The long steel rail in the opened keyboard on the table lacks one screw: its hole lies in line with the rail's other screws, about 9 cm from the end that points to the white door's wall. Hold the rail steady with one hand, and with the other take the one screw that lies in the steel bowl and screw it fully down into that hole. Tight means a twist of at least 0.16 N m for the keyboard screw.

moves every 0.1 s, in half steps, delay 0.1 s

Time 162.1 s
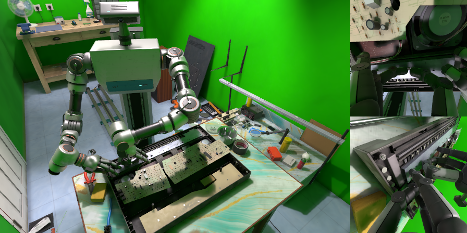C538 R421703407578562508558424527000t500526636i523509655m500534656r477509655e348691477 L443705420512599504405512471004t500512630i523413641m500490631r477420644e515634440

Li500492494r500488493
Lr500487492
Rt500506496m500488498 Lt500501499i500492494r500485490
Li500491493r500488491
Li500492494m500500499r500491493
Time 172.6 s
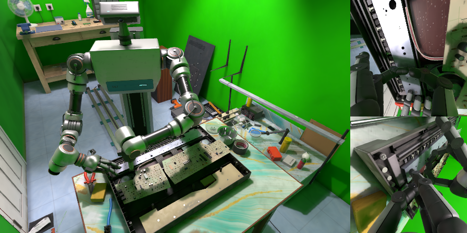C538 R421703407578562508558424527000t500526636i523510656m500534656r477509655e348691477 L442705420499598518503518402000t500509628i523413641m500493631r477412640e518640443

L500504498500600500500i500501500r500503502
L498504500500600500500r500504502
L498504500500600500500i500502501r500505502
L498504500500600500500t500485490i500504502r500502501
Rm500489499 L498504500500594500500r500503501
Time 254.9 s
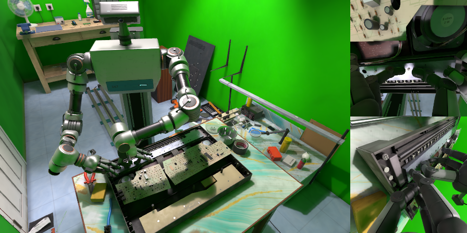C538 R421703407578562508558423527000t500525636i523509655m500533656r477509655e348691477 L443706420511599504405512470014t500516628i523397629m500485631r477398630e515631440

Rt500507495 L499502498500494500500r500499499
Ri500478493m500489499 L500500498500458500500t500501501m500501500
Rt500506495i500479493 L500496498500420500500t500500501m500501500
Rt500507494i500478493m500488499 L501494496500402500500
Rt500505495m500486499 L500498494502398499500t500500501m500501500
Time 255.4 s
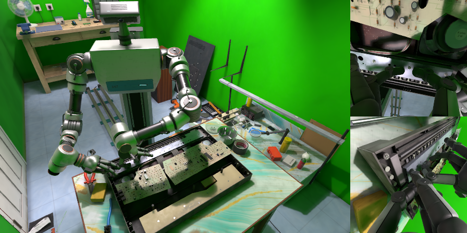C538 R421703407578562508558423527000t500525636i523509656m500533656r477509655e348691476 L444705420509599507424511436014t500517629i523397629m500485631r477398630e516632440

Ri500478492m500488499 L500500498502400499500
Rm500489499 L500500498502400500500
L502502500500400500500t500500499
Ri500479492 L502502499500400500500
Rt500505496i500480492m500489499 L500502498500400500500
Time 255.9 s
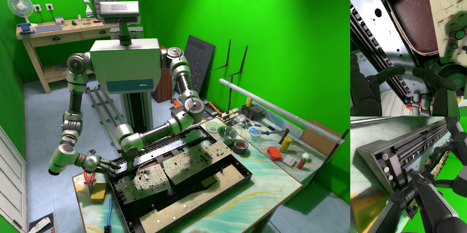C538 R421703407578562508558423527000t500525636i523508656m500533656r477509655e348691477 L443705420499599512508512401013t500517629i523397629m500485631r477398630e520637443

L500502500500400500500
L500502500500400500500
L500504498502400500500
Ri500479492 L500504498502400500500
L500508500500408500500
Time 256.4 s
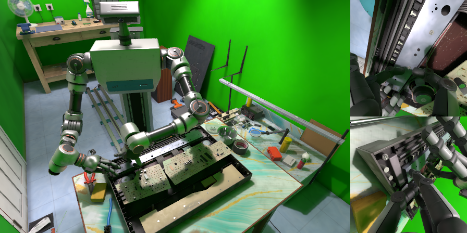C538 R421703407578562508558423527000t500525636i523509655m500533656r477509655e348691477 L443705420490599506585512449013t500517629i523397629m500485631r477398630e526642446

Rt500505495m500489500 L500506498500442500500
Ri500478492 L500506500500480500500
hold
L499502498t500500501
Rm500489499 L499502498
Rt500506496
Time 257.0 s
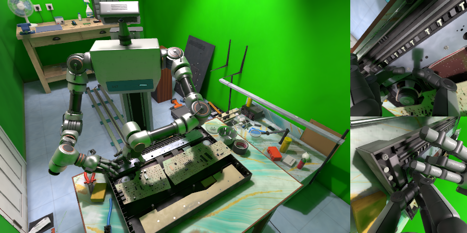C538 R421703407578562508558423527000t500525636i523509655m500533656r477509655e348691477 L443706420488599502597512481013t500516628i523397629m500485631r477398630e527645448

Rt500507495
Lt500500501
Rt500506495m500489499 L499504498
Rt500506495
Ri500478492
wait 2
Rm500488498 L499506498500500494500t500501502
Rt500506496 L499506498497500487500
L499506498499500489500
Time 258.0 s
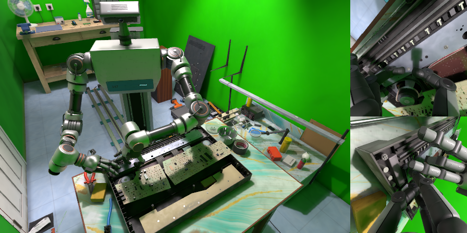C538 R421703407578562508558423527000t500526636i523508655m500533655r477509655e348691477 L443706420493600501598507481012t500516629i523397629m500485631r477398630e525644447

Rt500506496i500478493m500488499
L500504498
Rt500505495i500479493
Ri500480493m500487500 Lt500498501m500503500r500499499
Lt500496500m500505500
Rt500505495m500487500 Lm500505500
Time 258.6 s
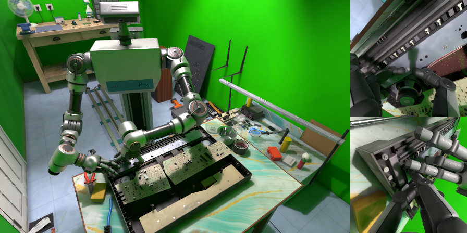C538 R421703407578562508558423527000t500527636i523508656m500535656r477509655e348691477 L443706420495600501598505481009t500514629i523397629m500488631r477399630e524644447

Lt500496500m500505500
Ri500481493m500488499 Lt500497500m500505500
Lt500497500m500502500
Lt500497500m500500499
Rm500488499 Lt500498499i500501501m500506497r500499499
Lt500492494i500504503m500516489r500501501
Lt500487490i500506505m500525481r500504504
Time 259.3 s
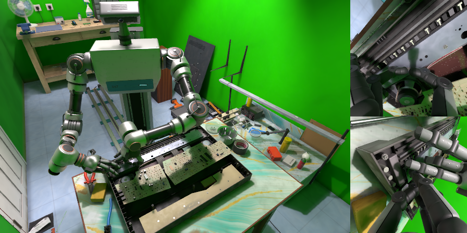C538 R421703407578562508558423527000t500526635i523509655m500534656r477509655e348691477 L443706420495600501598505481002t500510629i523398629m500491631r477399631e524644447

Rt500505496 Lt500485488i500506505m500527478r500507505
Li500506505r500508506
Ri500481493 Li500506505m500528478r500506505
Li500507505r500507504
Li500507504r500507504
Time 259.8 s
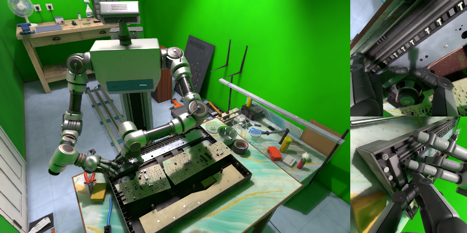C538 R421703407578562508558423527000t500526636i523509655m500534656r477509655e348691477 L443706420495600501598505481001t500510629i523407637m500491631r477409638e524644447

Rm500488498 Lt500484488i500507504r500506503
Li500507504r500507504
Ri500481494m500488499 Li500507504r500507504
hold
Rt500505495 Li500507504
hold
Rm500488500 Li500507504
hold
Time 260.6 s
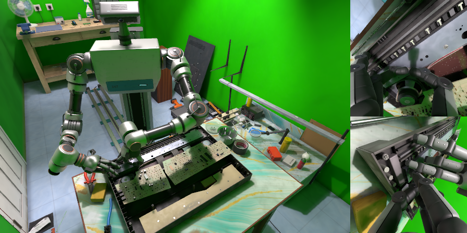C538 R421703407578562508558423527000t500526635i523509656m500534656r477509655e348691477 L443706420494600501598506481001t500510629i523415642m500492632r477417643e525644447

hold
Rm500488499 Li500488492r500488493
Ri500481493 Li500484489r500484489
Li500484489r500484489
Rm500488499 Li500485487r500490492
Rt500506496 Li500492492
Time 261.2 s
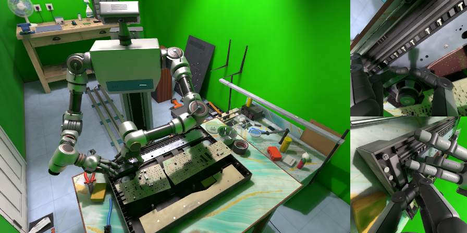C538 R421703407578562508558423527000t500526635i523509655m500534656r477509655e348691477 L443706420494600501598506481001t500510629i523400632m500492632r477404635e525644447

Li500498497r500495495
Li500498498
hold
Rt500505495
hold
Rm500488500
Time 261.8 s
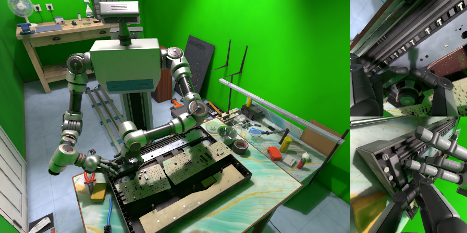C538 R421703407578562508558423527000t500526636i523509655m500534656r477509655e348691477 L443706420495600501598505481001t500510629i523397628m500492632r477401633e524644447

Rt500505495i500481494
Rm500488499 L500504498500504500500
L500506498500524500500
L500506498500546500500
L500508498500556500500
Rm500488499 L500508498500558500500
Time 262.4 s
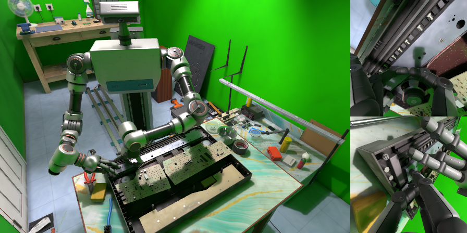C538 R421703407578562508558423527000t500526635i523510656m500534656r477509655e348691477 L443706420495600502591505459001t500510629i523397628m500492632r477402633e524643446

L500508498500560498500
L500508498500560498500
L500508498500560500500
Rt500506496 L500508498500560500500
Ri500480493 L502508499502560500500
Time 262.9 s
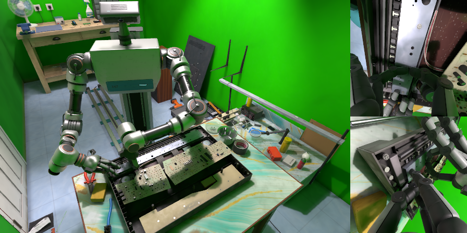C538 R421703407578562508558423527000t500526636i523510656m500534656r477509655e348691477 L443706420497600504552505415001t500510629i523396628m500492632r477402633e523639444

L503508497502560500500
L503508497500560498500
Rt500505495 L503508497500560498500
L501508496500560500500i500499499r500495496
L501508496500558500500
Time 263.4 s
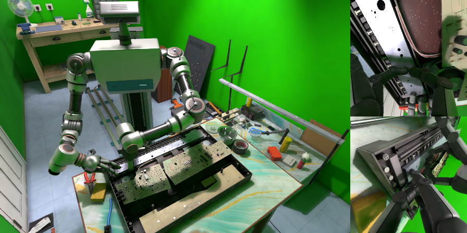C538 R421703407578562508558423527000t500527636i523509655m500534656r477509655e348691477 L443706420500600505504505400000t500510629i523396628m500492631r477402633e521637443

Rt500505495 L501508496500558500500
L503508497500560500500
L503508497500560500500
L503508497502560499500r500499499
L503508495502560499500
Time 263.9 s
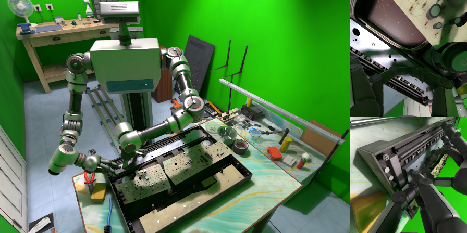C538 R421703407578562507558423527000t500526635i523509655m500534655r477509655e348691477 L443706420502600504447505416000t500510629i523397628m500493631r477398630e520634442

L503508495500560500500
L501508494500560500500
Rt500505496 L501508494500560500500
L501508494500560498500
Rt500506495 L501506494500554498500
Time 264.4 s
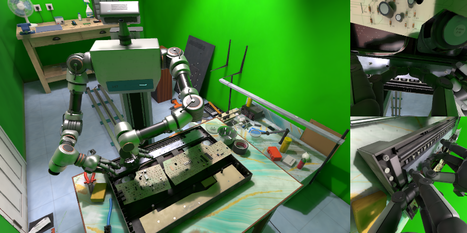C538 R421703407578562507558423527000t500526636i523509655m500533655r477509655e348691477 L443706420504600502413504451000t500510628i523397628m500493630r477399631e519632441

L501506494500534500500
Rm500488500
Rt500505494
Rm500488500
Rt500505495i500481493 Lt500488491i500499499m500520485
Rt500506495 Lt500496497m500507496r500499500
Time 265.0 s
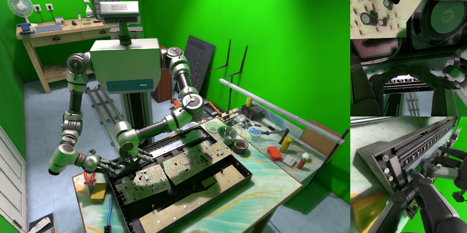C538 R421703407578562507558423527000t500526635i523509655m500534656r477509655e348691477 L443706420504600501405504470000t500509628i523397628m500495629r477399631e519631440

Lt500501500i500499500m500499501
Rt500506495m500489499 Lt500502500m500498501
Rt500505496 Lt500502500m500497501r500500501
Rt500507495 L501506494t500503500i500501501m500496501r500502502
Rm500489499 Lt500507501i500502502m500491502r500501501
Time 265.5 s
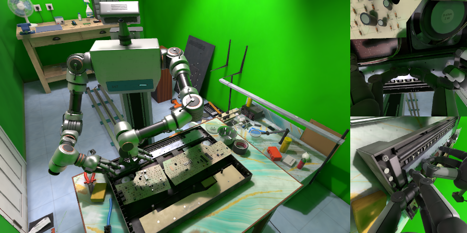C538 R421703407578562507558423527000t500525636i523509655m500533656r477509655e348691477 L443706420504600501405505470000t500511628i523397628m500494628r477398630e519631440

Rt500506495 Lt500508501i500501501m500490502r500499499
Lt500508502m500489503
Ri500482494m500488498 Lt500507502
Rt500506496 Lm500499501r500497497
L500500498
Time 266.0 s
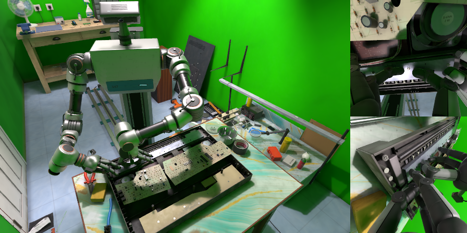C538 R421703407578562507558423527000t500526635i523509655m500534655r477509655e348691477 L443706420504600501405504470016t500517627i523398629m500483630r477400631e519631440

Rm500488499 L500498498t500499502m500501500
Rt500505495 L500498498t500495499i500502502m500505497r500499499
Ri500481494m500487500 Lt500491497i500505504m500509495r500502501
Rm500487500 Lt500491496i500506505m500510494r500505504
Lt500501501i500498498m500498502r500497498
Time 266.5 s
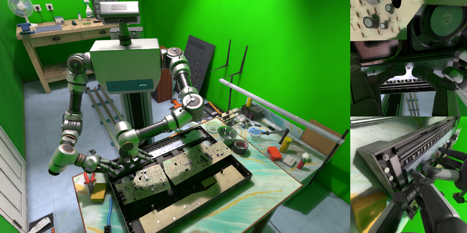C538 R421703407578562508558423527000t500527635i523510656m500535656r477509655e348691477 L443706419504600501405505470003t500512627i523402632m500491626r477405636e519631440

L499500498500494500500m500494504r500495496
Rm500488499 L500490498500460500500
L500478498500424500500
L502474499500408502500r500496496
Rm500488499 L502474499500404502500
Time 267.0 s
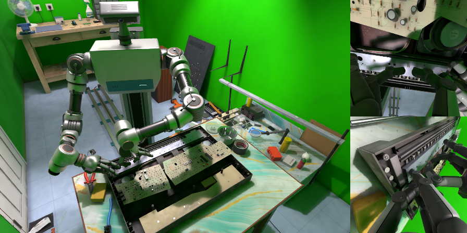C538 R421703407578562508558423527000t500527635i523510656m500534656r477509655e348691477 L443702419503600503429504430012t500516629i523398629m500486630r477400632e521631441

L502476499500404502500r500497497
L500478498500404500500r500497498
Rt500505496i500480493 L500480498498404500500
L500480498498404500500r500497497
L500482498498404500500
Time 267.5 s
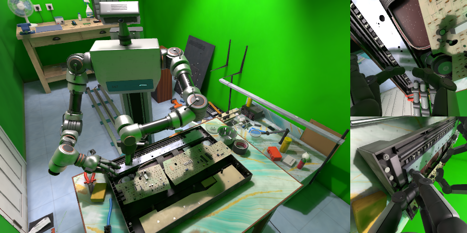C538 R421703407578562508558423527000t500526636i523510656m500534656r477509655e348691477 L444696419500600502503502400013t500516629i523398629m500486630r477399630e523631442

L500484500498404500500
Rm500488499 L500488500500404500500
L500490498500404500500
Rt500505495 L500492498499404498500
L500494500499410498500
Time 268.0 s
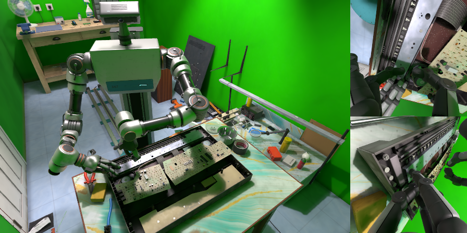C538 R421703407578562508558423527000t500526636i523509655m500534655r477509655e348691477 L444691419500600500586500448013t500516629i523398629m500486630r477398629e524633443

Rm500488500 L498498500500444500500
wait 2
Rm500488499
Rt500506495i500480493
Lt500507507m500493507
Lt500525517m500475516
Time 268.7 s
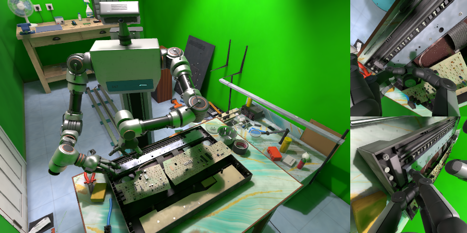C538 R421703407578562508558423527000t500526636i523509655m500534656r477509655e348691477 L444691420500600499596500471013t500516629i523398629m500485631r477398629e524634443

Lt500544518m500459517
Lt500550511m500453510
Rt500506496m500488499 Lt500539502
Lt500523497m500478498
Rm500488498 Lt500511497
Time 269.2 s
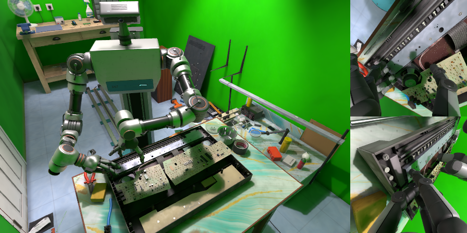C538 R421703407578562508558423527000t500526636i523509655m500534656r477509655e348691477 L444691420500600499596500471117t500568648i523398629m500434648r477398629e524634443

Rm500488499
Rt500505495 L500502498t500500499m500501499
Lt500493499m500508499
Rt500505495 Lt500489499m500511499
Lt500489499m500511499
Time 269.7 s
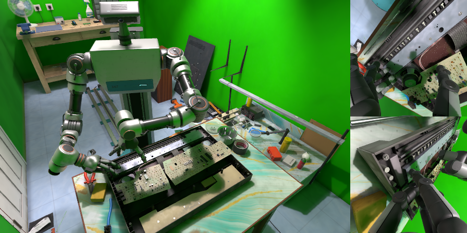C538 R421703407578562508558423527000t500527635i523509655m500535655r477509655e348691477 L444691420500600499596500471120t500570646i523398629m500432647r477398629e524635443

Lt500491500m500512500
Lt500493500m500513500
Lt500494500m500513500
Lt500494499m500512500
Lt500493499m500513500
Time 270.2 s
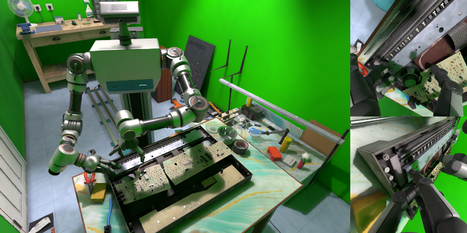C538 R421703407578562508558423527000t500527635i523509655m500534655r477509655e348691477 L444691420500600499596500471089t500558645i523398629m500451646r477398629e524635443

Rt500505496 Lt500492499m500512500
Lt500491500m500512500
Ri500479493m500487499 Lt500491500m500512500
Lt500490500m500512500
Lt500490500m500512500
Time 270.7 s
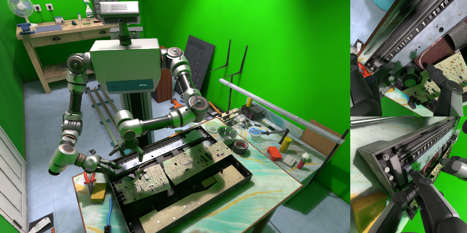C538 R421703407578562508558423527000t500527636i523509656m500534655r477509655e348691477 L444691420500600499596500471062t500547645i523398629m500468647r477398629e524635443

Lt500491500m500512500
Rt500505495 Lt500488500m500511500
Ri500479492m500488500 Lt500488500m500505500
Lt500488500m500505500
Rt500505495 Lt500488500
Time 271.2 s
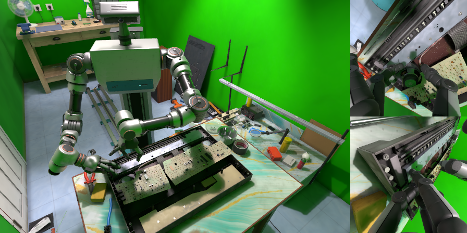C538 R421703407578562508558423527000t500527635i523509656m500534655r477509655e348691477 L444691420500600499596500471035t500535645i523398629m500482647r477398629e524635443

Lt500488500
Lm500501500
Rm500488499 Lt500494498i500502502m500512496r500502502
Lt500498500i500499500m500501500r500499500
Lt500498500m500501500
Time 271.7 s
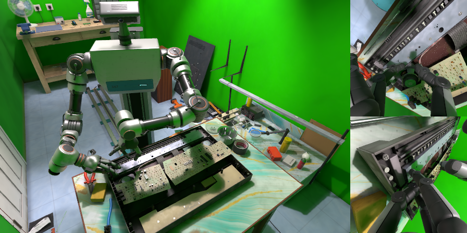C538 R421703407578562508558423527000t500526635i523509655m500534656r477509655e348691477 L444691420500600499596500471016t500521645i523398629m500486646r477398629e524635443

Ri500479493 Lt500490497i500503503m500511495r500503502
Rt500506496m500488499 Lt500499501i500501500m500496501r500501500
Lt500499501r500498498
L500502498i500498498r500496496
Rt500505496m500488498 L500504498r500496496
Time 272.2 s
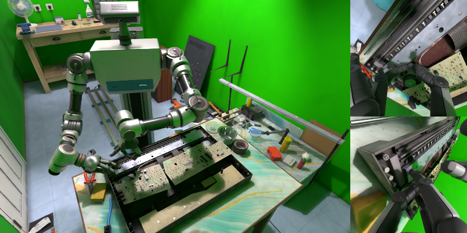C538 R421703407578562508558423527000t500526636i523509655m500534656r477509655e348691477 L444691420500600499596500471010t500517644i523399631m500489645r477402633e524635443

Rt500505496 Lr500496496
Rt500505495m500488499 Lr500496496
Rm500488499 L499504498r500496496
hold
Rt500505495m500487500 L500504500
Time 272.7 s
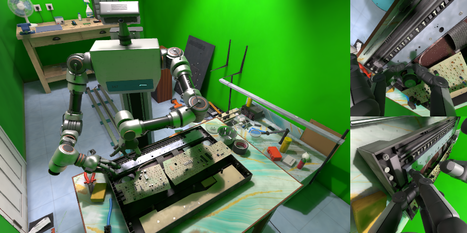C538 R421703407578562508558423527000t500527635i523509656m500534655r477509655e348691477 L444692420500600499596500471015t500517645i523397629m500485647r477402633e524635443

L500504498
L500504498r500496496
Rm500488499 L500504498
L500504498
Rm500488499 L500506498
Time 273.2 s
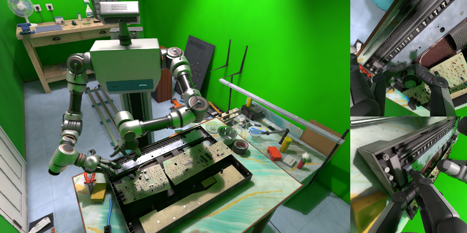C538 R421703407578562508558423527000t500526635i523509656m500534656r477509655e348691477 L444693420500600499596500471015t500517645i523397629m500485647r477402633e524635443

Rm500488499 Lr500496496
Rt500505496 L500506498
hold
L500506498
L499506498r500496496
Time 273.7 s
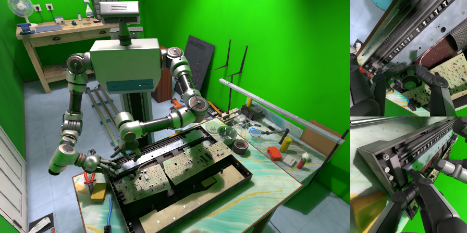C538 R421703407578562508558423527000t500526636i523509656m500534656r477509655e348691477 L444694420500600500596500471015t500517645i523397629m500485647r477402633e524636443

L499506498
Rt500506496 L500506498
Ri500478492 L500506498
Rt500506495 L500506500
Rt500505495 L500508500r500496496
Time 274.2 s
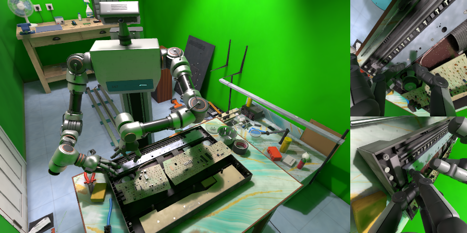C538 R421703407578562508558423527000t500527636i523509655m500534656r477509655e348691477 L444695420500600499596500471015t500517645i523397629m500485647r477403634e523636443

L500508498
Rt500505495 L499506498
L499506498
L500508498r500496497
L500508498
